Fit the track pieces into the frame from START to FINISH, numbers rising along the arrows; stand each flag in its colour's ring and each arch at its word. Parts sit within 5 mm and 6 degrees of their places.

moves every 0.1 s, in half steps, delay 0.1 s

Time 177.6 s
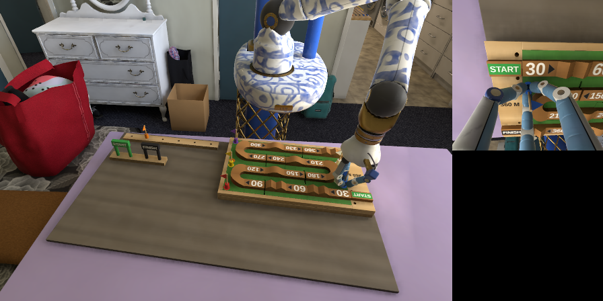C540 R585639381496600502421496561007t500490646i511506646m489506646e606528443

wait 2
Rt500504498i496498498m505498498
R498500501t500499500i499500500m501500500
Ri501500500m499500500
Rt500498500i501501500m498501500
R500500500t500498500i502501500
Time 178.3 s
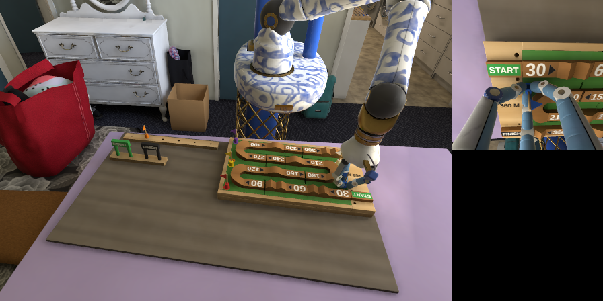C540 R585639381496600502421496561010t500488647i512507646m488506647e606529443

Rt500497500i502502500m498502500
Rt500490500i508504500m493504500
Rt500486500i512507500m489507500
Ri509505500m491506500
hold
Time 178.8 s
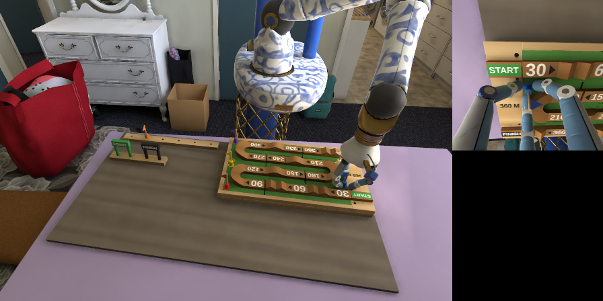C540 R585639381496600502421496561025t500480647i518510646m482510647e606529443

R500498500
R500494500
R500484500
R500470500
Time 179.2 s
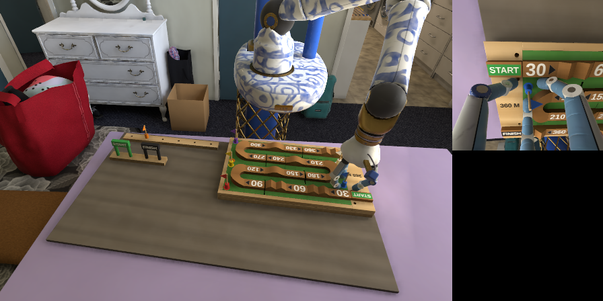C540 R585639381496600502421496561038t500473647i523513646m477513647e606528443

R498444501
R497424503t500497500i502501500m498501500
R489424506500492500500t500496500i503502500m496502500e492460528
R476438510501482502500i503502500e488462521
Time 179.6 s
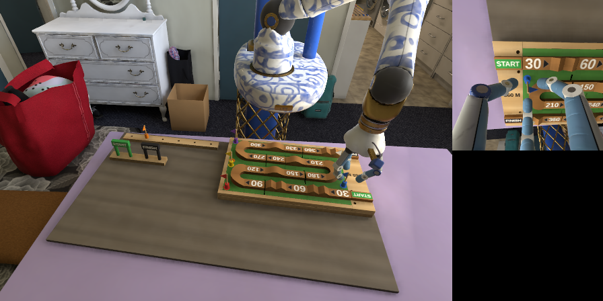C540 R585628382496600501421496561039t500473647i524514646m477514647e604522447

R452462520503466501500m498501500e474458511
R427482528502452499500e460452500
R401494539500436500500e444448495
R386498545500424500500e428442492
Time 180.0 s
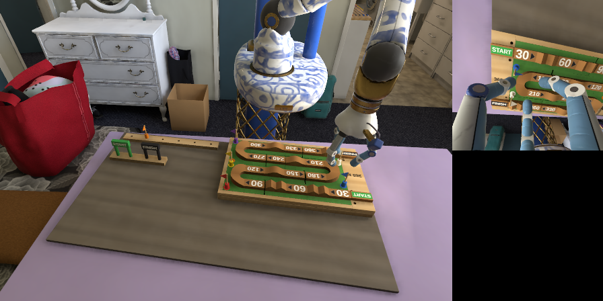C540 R575619385496600501409496542045t500469647i526515646m473515647e599513449

R381500549500418500500e416442487
R378500550500418500500
R378500550503418501500
R379500550503416501500
